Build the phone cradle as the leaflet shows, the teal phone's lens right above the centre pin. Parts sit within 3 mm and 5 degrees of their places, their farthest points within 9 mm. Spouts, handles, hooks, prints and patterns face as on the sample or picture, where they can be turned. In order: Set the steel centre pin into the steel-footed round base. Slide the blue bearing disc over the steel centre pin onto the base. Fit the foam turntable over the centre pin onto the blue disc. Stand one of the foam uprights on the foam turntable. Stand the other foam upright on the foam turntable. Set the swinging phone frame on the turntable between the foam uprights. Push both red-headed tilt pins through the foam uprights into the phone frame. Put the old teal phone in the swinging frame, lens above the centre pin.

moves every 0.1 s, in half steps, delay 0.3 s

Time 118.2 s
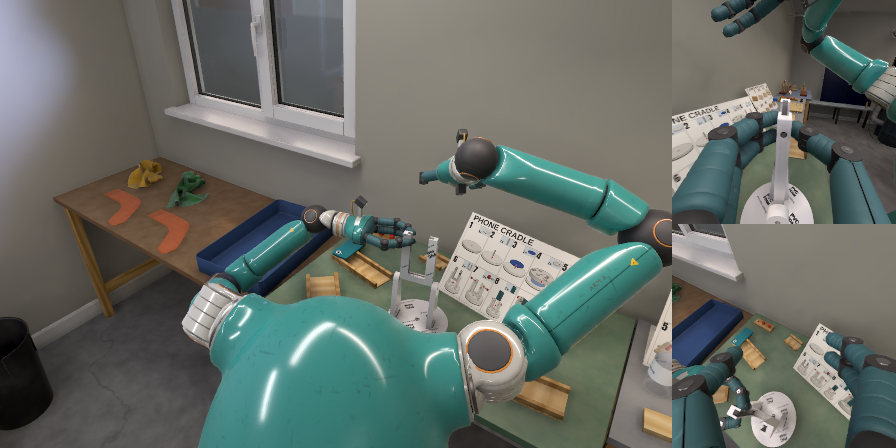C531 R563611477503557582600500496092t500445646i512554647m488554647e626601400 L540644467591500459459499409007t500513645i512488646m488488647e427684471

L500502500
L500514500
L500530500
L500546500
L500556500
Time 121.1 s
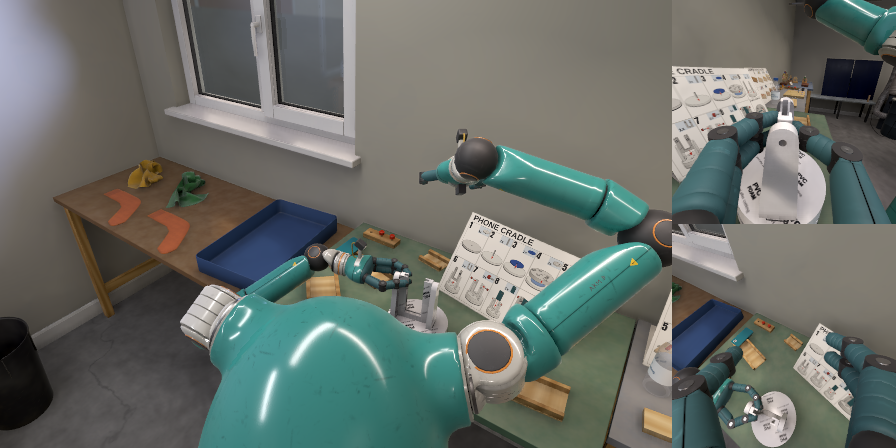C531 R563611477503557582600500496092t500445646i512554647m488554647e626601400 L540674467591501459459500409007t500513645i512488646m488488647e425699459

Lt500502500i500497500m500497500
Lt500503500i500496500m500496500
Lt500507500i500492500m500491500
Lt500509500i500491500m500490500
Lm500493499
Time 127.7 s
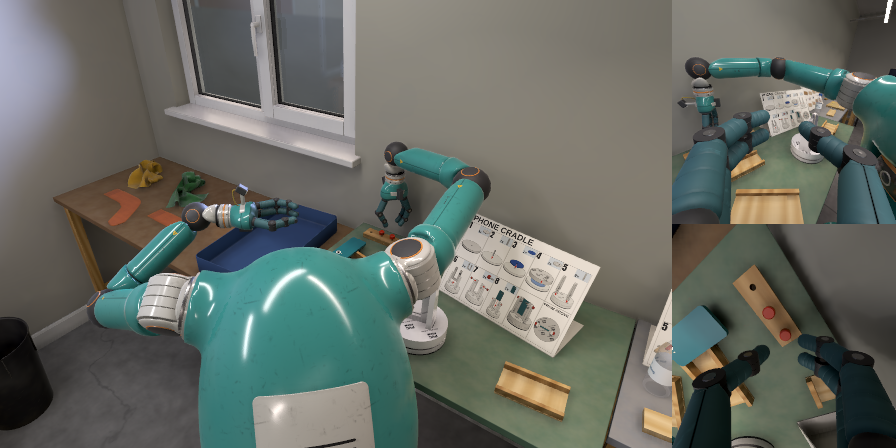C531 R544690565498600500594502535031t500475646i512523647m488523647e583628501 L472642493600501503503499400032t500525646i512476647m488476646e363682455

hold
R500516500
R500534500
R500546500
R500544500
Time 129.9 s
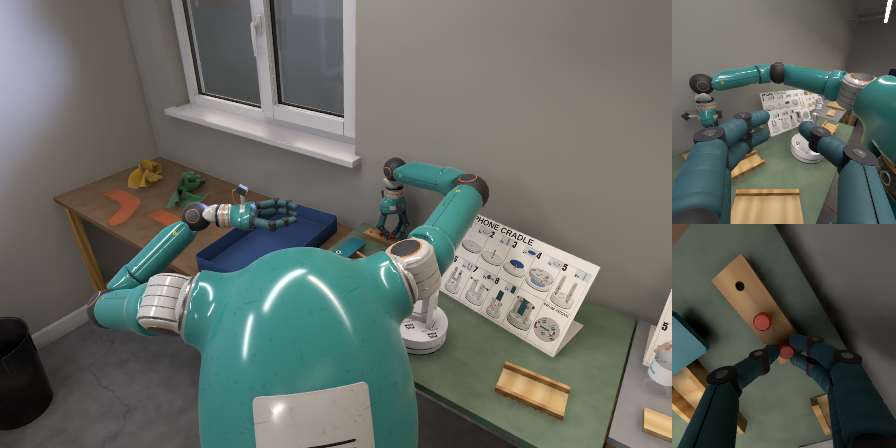C531 R544702565499600501594501535010t500487646i512514647m488514647e583633502 L472642493600501502503499400032t500525646i512476647m488476646e363682455

Rt500517492i500489495m500488495
Ri500488495m500488495
Rt500515493
hold
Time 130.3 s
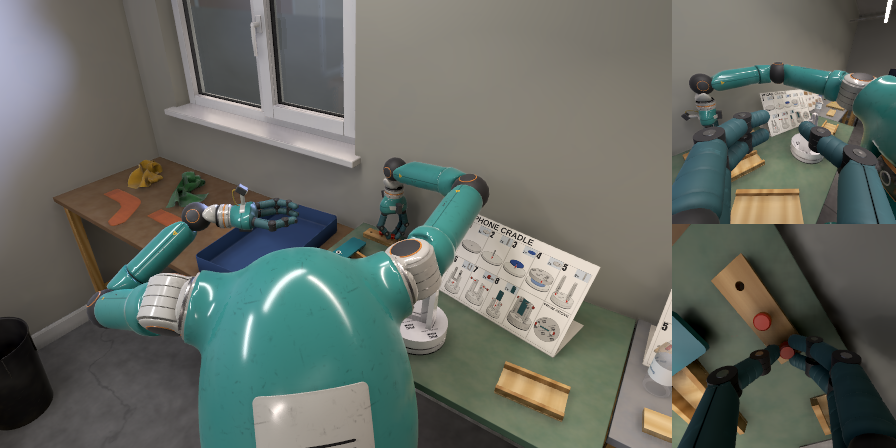C531 R544702565499600501594501535007t500488645i512513647m488513647e583633502 L472642493600501502503499400032t500525646i512476647m488476646e363682455

hold
R500492500 L500488500t500499500m500501500
R500482500 L500474500
R500470500 L500462500
R500462497 L500454500
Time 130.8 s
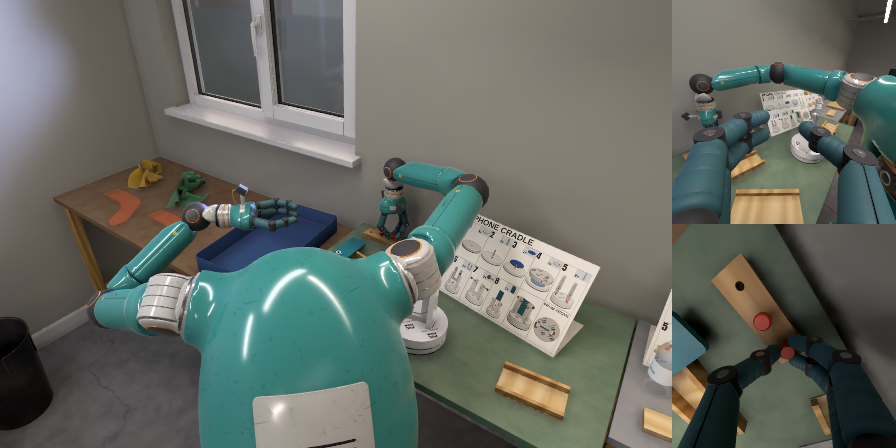C531 R544702565499600501594501535007t500489645i512513646m488513647e583633502 L472642493600501502503499400032t500525646i512476647m488476646e363682455

R501448492 L500446500
R501432483e510464487 L500440500
R502416472 L500432500
R506408461 L500430500
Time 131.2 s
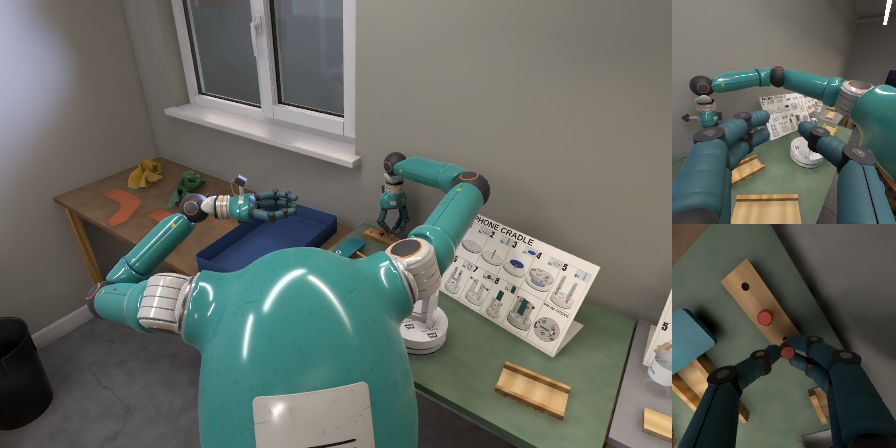C531 R544696565499600501594501535007t500489645i512513646m488513647e584631501 L472635493600501502502499400030t500524646i512476647m488477646e363677458

R508402454 L501430502
R506398452498500501500 L500432503
R505402454 L498440501
R504410459 L500448500500498500500
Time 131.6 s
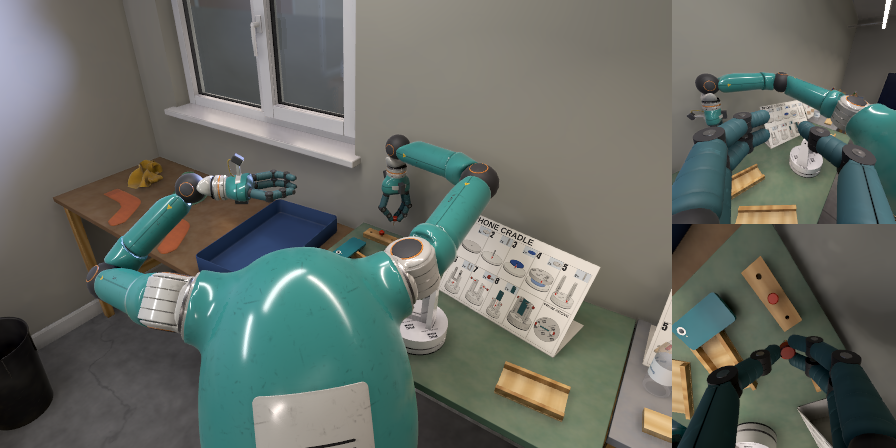C531 R545680559499600501594500535007t500489645i512513646m488513647e587623497 L472621493600501503503499400030t500524646i512476647m488477646e363667465

R504428468500500500500 L501458502e501460510
R503444473 L500466503
R503470485 L498482501
L500494500
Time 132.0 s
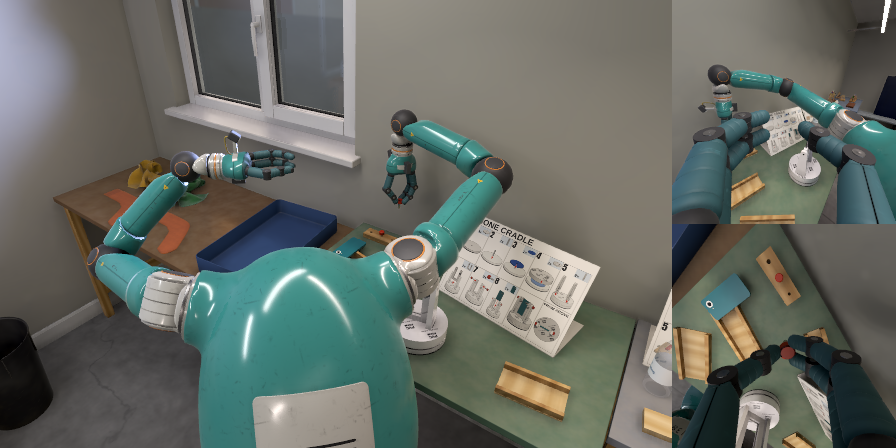C531 R546659549498600501594501535007t500489645i512513646m488513647e592616491 L472607493600502503503499400030t500524646i512476647m488477646e364658470

R498500501
R498500501
B500500499
B499499494
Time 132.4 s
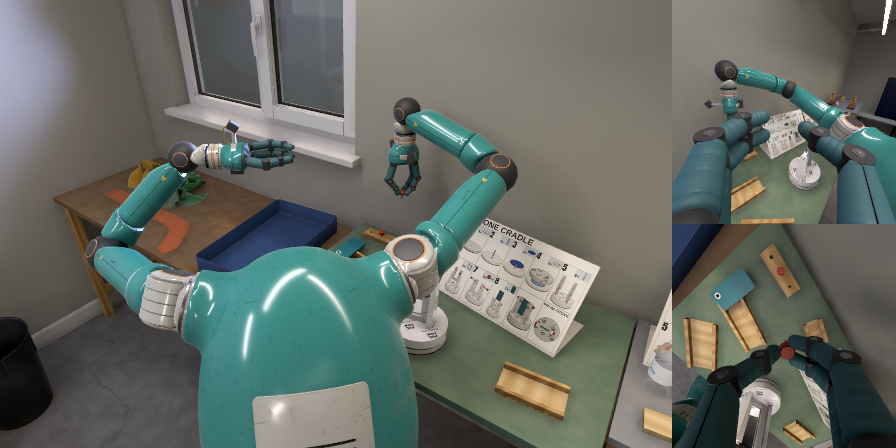C531 R547651545498600502594501535007t500489645i512513646m488513647e593614489 L472603494600501504504499400030t500524646i512476647m488477646e364654471

B499498484
B499497473
B498495462
B497494452
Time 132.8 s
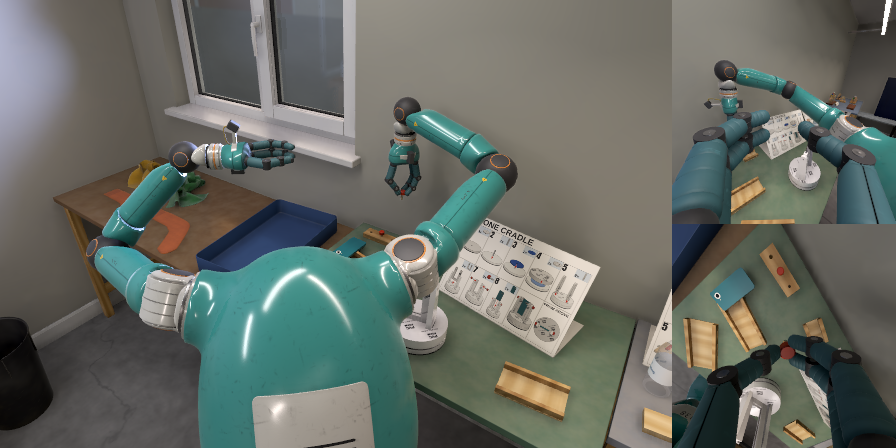C531 R547651545498600501594501534007t500489645i512513646m488513647e593614488 L473603494600501503503499400030t500524646i512476647m488477646e365654471

B496493442
B496492435
L500500500 B496491429
B496491425
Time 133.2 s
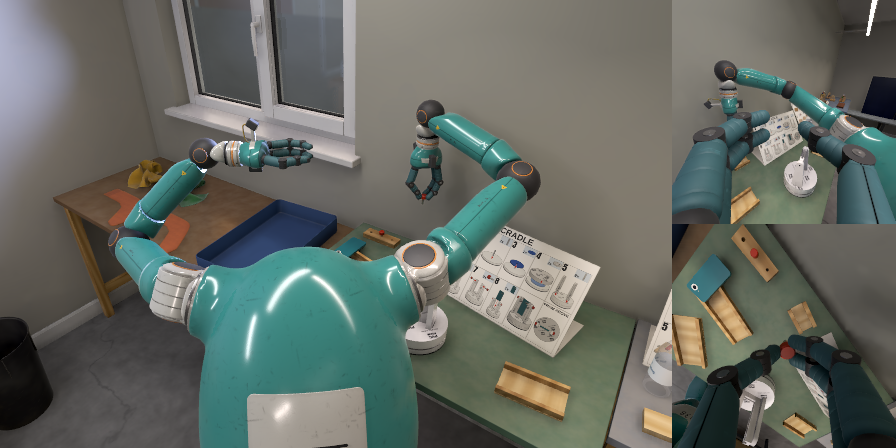C531 R565651537499600502597501524007t500489645i512513646m488513647e604614476 L485603494600501492492499400030t500524646i512476647m488477646e375654483

B496491422
B495491421
B495491422
B495491425
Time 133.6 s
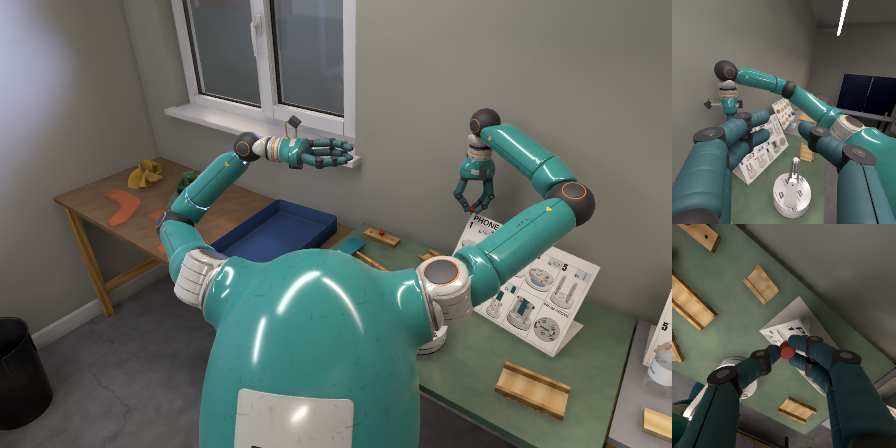C531 R595651516499600502600501503007t500489645i512513646m488513647e621614448 L508603491596501472472499404030t500524646i512476647m488477646e398654503

B496491428
B496492434
B497493441
B497494450
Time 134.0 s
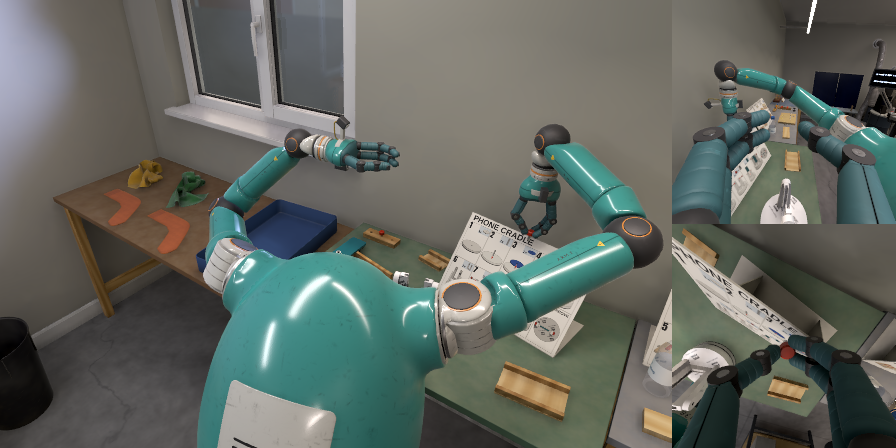C531 R623651485499600502598501480007t500489645i512512646m488513647e632614413 L532603481587501450450499413030t500524646i512476647m488477646e429654519

B498495460
B498496470
B499498481
hold
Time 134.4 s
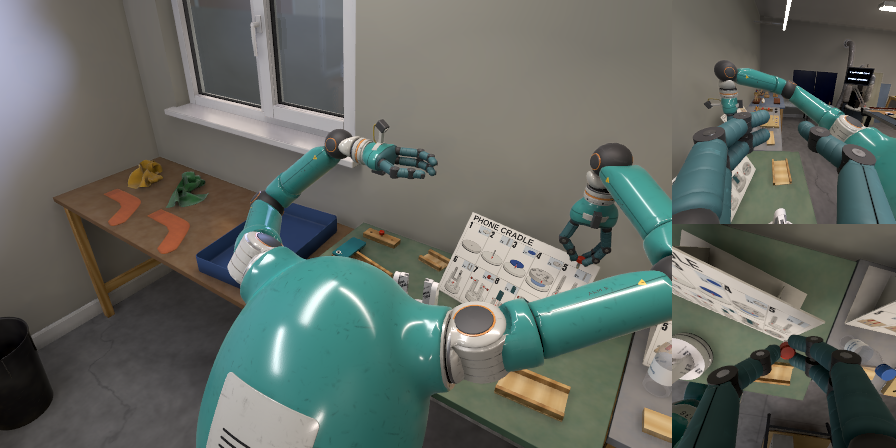C531 R639651458500600502593501463007t500489645i512512646m488513647e635614385 L549603470576501435435499424030t500524646i512476647m488477646e454654526

hold
hold
hold
hold
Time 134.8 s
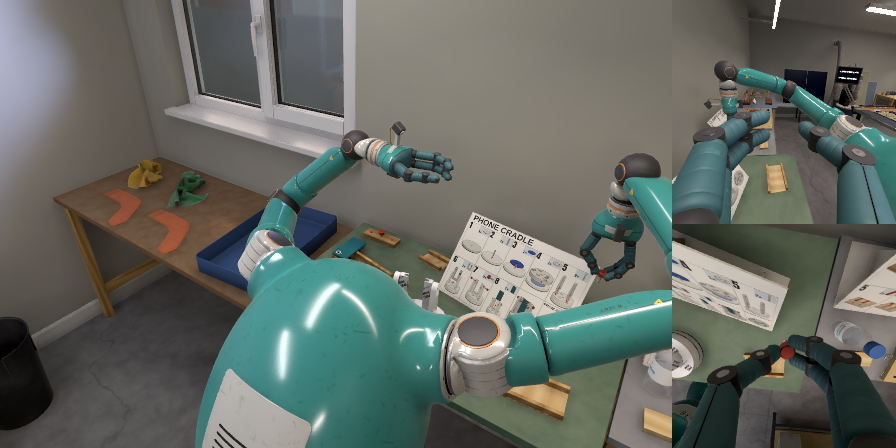C531 R643651447500600502590501457007t500489645i512512646m488513647e635614376 L555603465572501431431499428030t500524646i512476647m488477646e463654527

L497514518504498507500
L493532541507496515500
L488546560511492522500
L486556570515490527500
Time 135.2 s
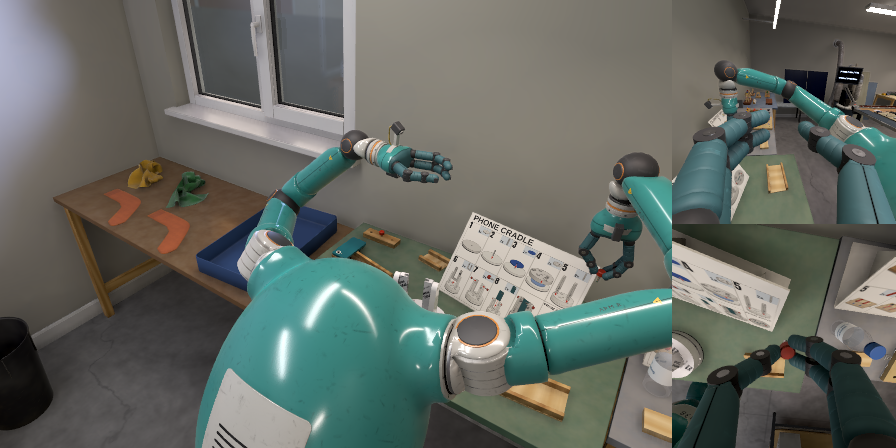C531 R643651448500600502590501457007t500489645i512512646m488513647e635614376 L554603465572501431431499428030t500524646i512476647m488477646e463654527

L485566581517490532500
L487570586519490534500
L485572590520488536500
L486572588520488536500
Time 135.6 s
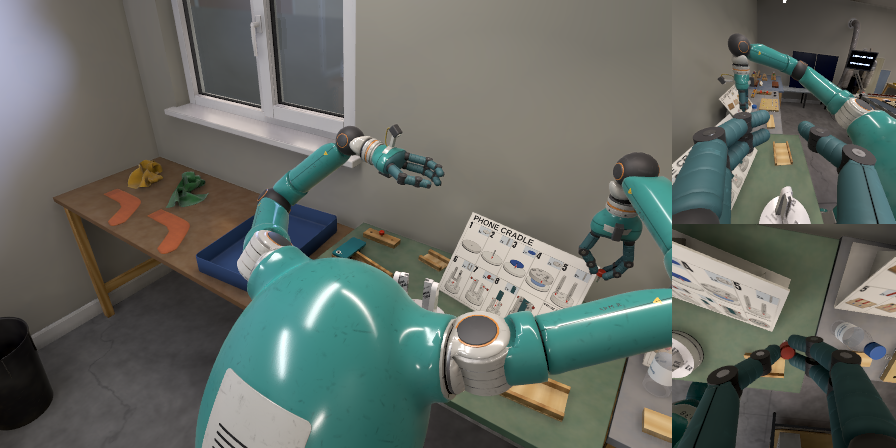C531 R643651448500600502590501457007t500489645i512512646m488513647e635614376 L552612477574518435435494424030t500524646i512476647m488477646e455653527

Rt500514494m500487495 L486572588519488534500
L486574588519488534500
L485574590519488537500
L488572590519488537500
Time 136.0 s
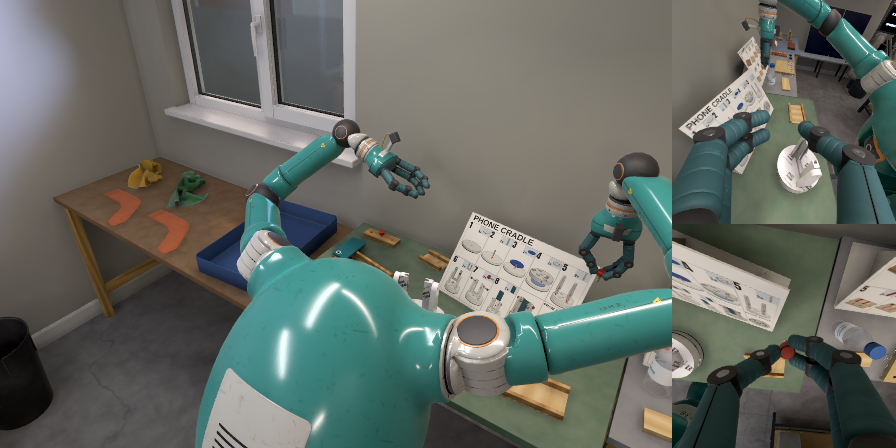C531 R643651448500600502590501457007t500489645i512512646m488513647e635614376 L549628497571545446444489418030t500524646i512476647m488477646e448648526

L489572589520488536500
L489574589520488536500
L488574587519488534500
L489574589519488534500
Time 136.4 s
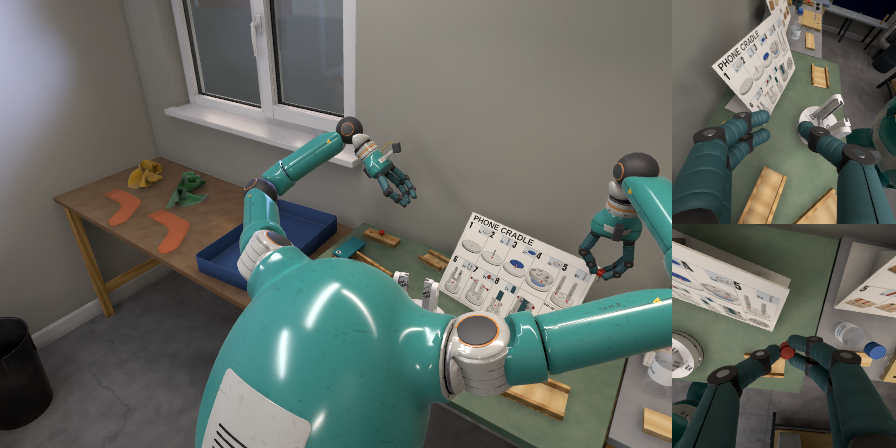C531 R643651448500600502590501457007t500488645i512512646m488512647e635614376 L545645516560568458455486412030t500524646i512476647m488477646e448644526

L488576590520488536500
L488576590520488536500
L489576589520488536500
L491574587520488536500
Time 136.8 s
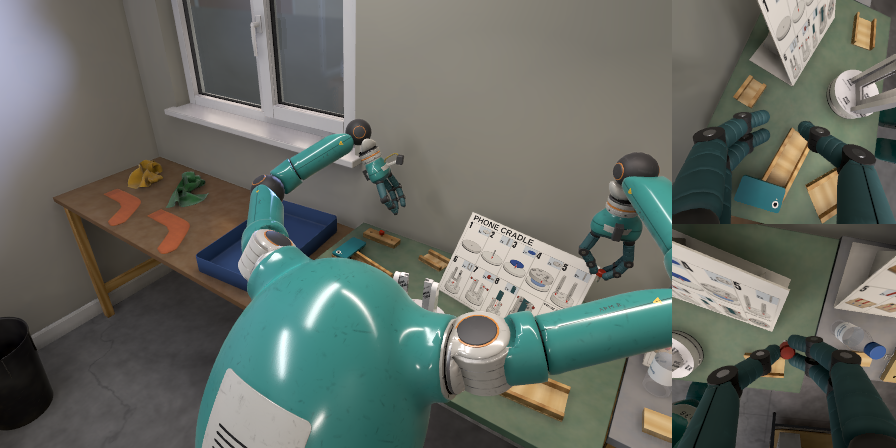C531 R643651448500600502590501457007t500488645i512512646m488512647e635614376 L542661536543586473466488407030t500524646i512476647m488477646e454643527

L491572584520488533500
L491568579518490530500
L492558567515492527500
L496544551513492521500
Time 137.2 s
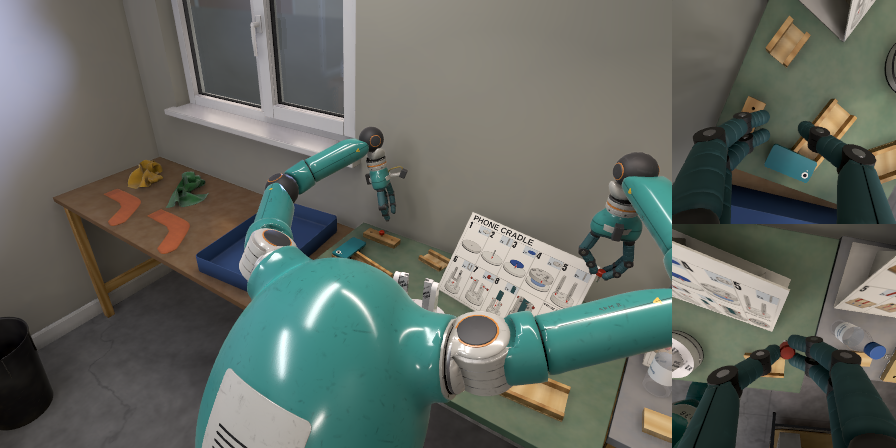C531 R643651448500600502590501457007t500488645i512512646m488512647e635614376 L538678555519597488476493403030t500524646i512476647m488477646e464643528

L499524527
L499508508
L500500503503500500500
hold
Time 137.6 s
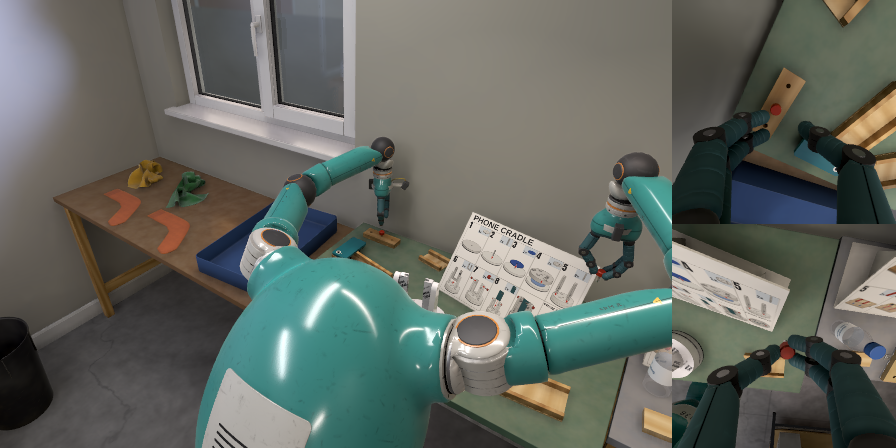C531 R643651448500600502590501457007t500488645i512512646m488512647e635614376 L535690570500600499484499401030t500524646i512476647m488477646e476643527

hold
L502500499
hold
L500510500
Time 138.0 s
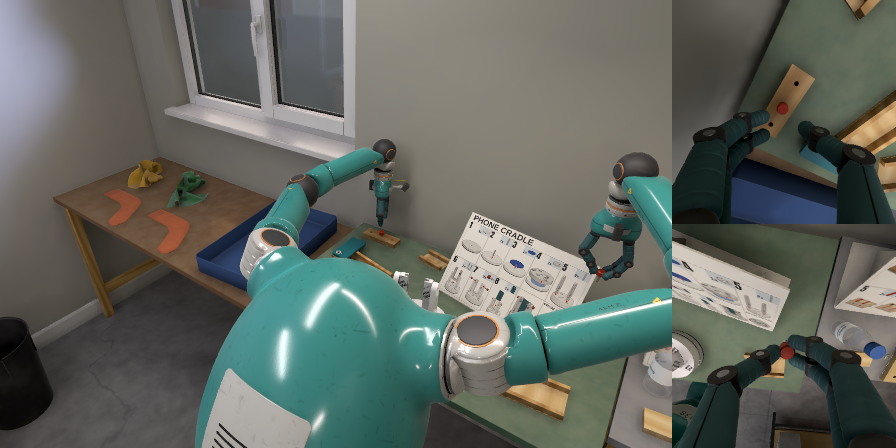C531 R643651448500600502590501457007t500488645i512512646m488512647e635614376 L535691571499600501484501401030t500524646i512476647m488477646e476643527

L500526500
L503540500
L503546500499500498500
L503544500
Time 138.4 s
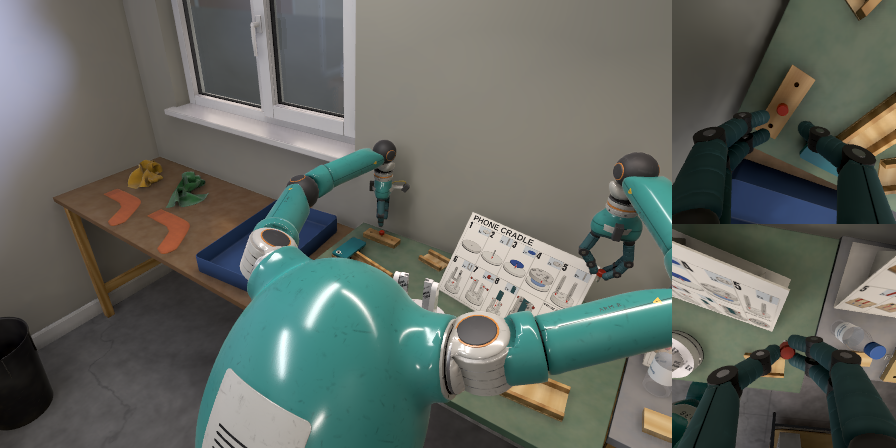C531 R643651448500600502590501457007t500488645i512512646m488512647e635614376 L535693571499600501484501401030t500524646i512476647m488477646e476644527

L502536499
L502522499
L500510500
hold
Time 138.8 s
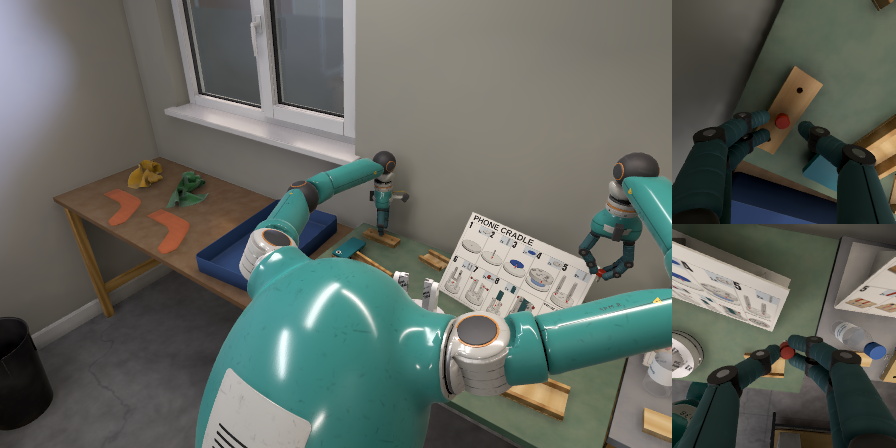C531 R643651448500600502590501457007t500488645i512512646m488512647e635614376 L536702571499600501484500401030t500524646i512476647m488477646e476648527

hold
hold
L500498500500502500500
L501498502
hold
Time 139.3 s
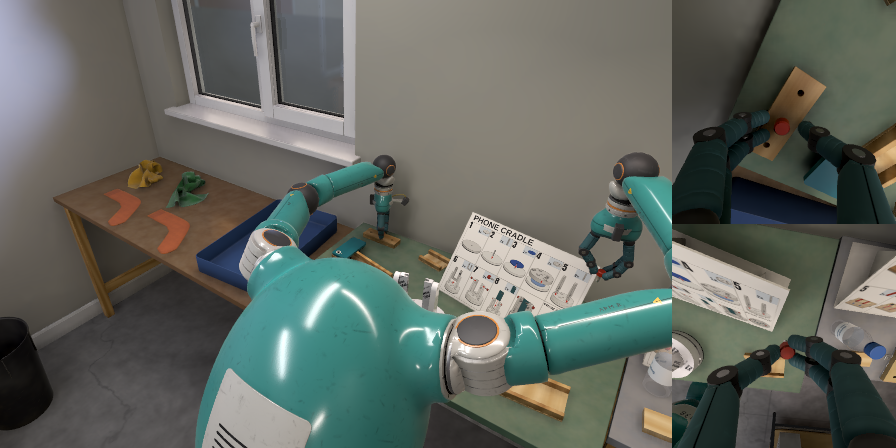C531 R643651448500600502590501457007t500488645i512512646m488512647e635614376 L536704571499600501484501401030t500524646i512476647m488477646e476649527

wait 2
Lt500495500i500505500m500504500
hold
Lt500495500i500505500m500505500
Lt500495500i500505500m500504500
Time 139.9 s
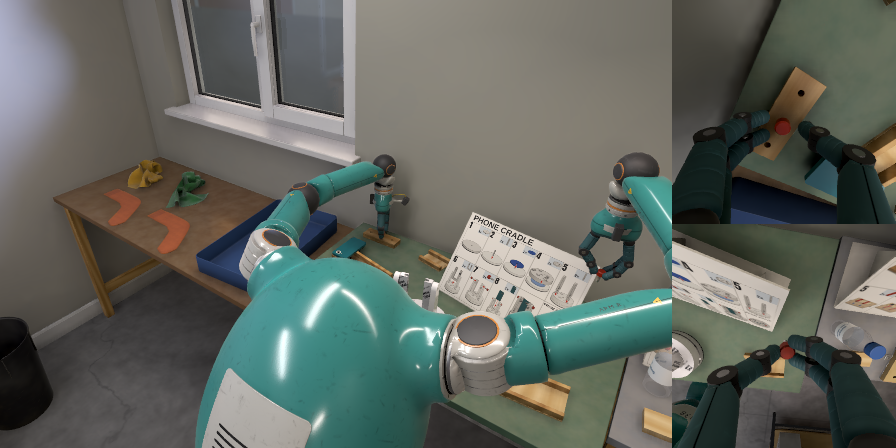C531 R643651448500600502590501457007t500488645i512512646m488512647e635614376 L536704571499600501483501401030t500524646i512476647m488477646e476649527

Lt500495500i500505500m500504500
Lt500495500i500505500m500505500
Lt500495500i500505500
Lt500495500i500505500m500505500
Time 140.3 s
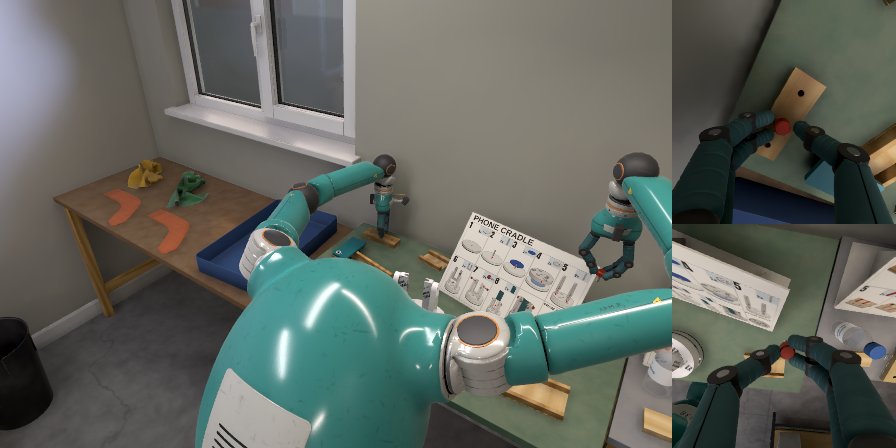C531 R643651448500600502590501457007t500488645i512512646m488512647e635614376 L536704571499600501483501401019t500518646i512482647m488482646e476649527

Lt500499500i500505500m500499500
Lt500496498i500503499m500502499
Lt500491496i500506497m500507497
Lt500488495i500507496m500509497
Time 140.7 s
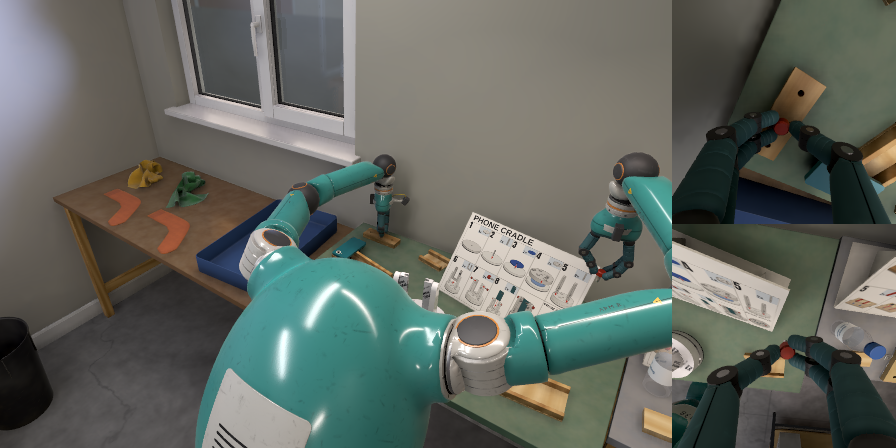C531 R643651448500600502590501457007t500488645i512512646m488512647e635614376 L536704571499600501483501401010t500513646i512487647m488485647e476649527

hold
Li500508497
hold
Lm500509497
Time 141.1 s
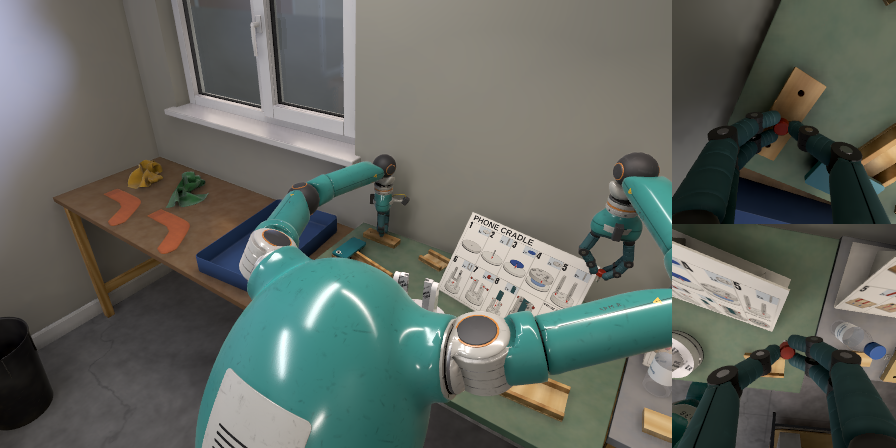C531 R643651448500600502590501457007t500488645i512512646m488512647e635614376 L536704571499600501483501401008t500512645i512488646m488486646e476649527

hold
L500494500t500489495
L500486500t500488495i500509497
L499476498m500510497
L499468498m500510496
L492458491501500502500i500510496
